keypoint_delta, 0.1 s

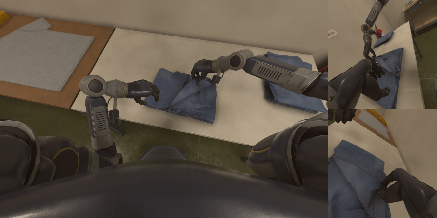R 172 541 416, -5 100 4, -79 -6 61, 0, tips 19 40 123, 21 55 127, 9 53 127, -12 47 121, -28 88 110. L -61 493 259, 25 97 8, -91 26 -31, 36, tips 15 -21 124, 21 -73 126, 4 -72 125, -13 -73 122, -28 -75 109. Base. Head 0 66. Camera 1457, 0 91 40, 100 0 0

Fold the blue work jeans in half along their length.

R511492484496501503499500506t502533481i498476488m497487493r500500500l500501500 L500500500504499501496501499t500500500m500500500r500500500 B500500500
